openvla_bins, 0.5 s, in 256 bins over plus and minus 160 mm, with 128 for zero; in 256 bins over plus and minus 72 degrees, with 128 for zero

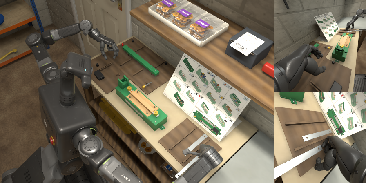R 308 336 1269, -2 72 70, 25 -67 70, 26, tips 16 18 106, 16 76 107, 6 44 74, -10 40 66, -22 39 60. L -159 -204 1530, 16 93 34, -98 12 14, 35, tips 15 -22 124, 23 -72 125, 6 -72 125, -10 -40 66, -22 -39 59. Base. Camera 2000, 0 -63 -77

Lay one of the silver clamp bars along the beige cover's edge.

124 130 125 128 128 128 68 128 128 128 128 127 128 128 128 128 128 128 128 128 128 128 128 128 128 128 128 128 93 128 128 128 128 128 128 128 128 128 128 128 128 128 128 128 128 128 128
